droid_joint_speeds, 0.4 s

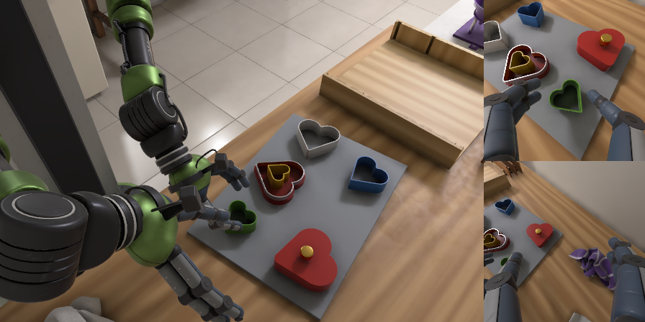R joints 14 5 98 54 -103 35, 583 -191 230, 62 34 -70, 57 -82 11, 126, tips 0 -75 146, 12 74 147, -12 74 147. L joints -45 -1 80 -32 -34 161, 500 -15 72, 58 37 -72, 43 -90 -11, 70, tips 0 44 146, 12 -43 146, -12 -43 147. Torso joints 818. Camera 721 -383 709, -32 56 -77, 86 50 0

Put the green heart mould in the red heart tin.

[0.00, 0.00, 0.00, 0.00, 0.00, 0.00, 0.00, 0.000, 0.000, 0.000, 0.000, 0.000, 0.000, 0.000, 0.000, 0.000, 0.00, 0.05, -0.19, -0.13, 0.12, 0.16, 0.49, 0.000, -0.008, 0.000, 0.000, 0.011, 0.002, 0.000, 0.008, 0.000, 0.000]
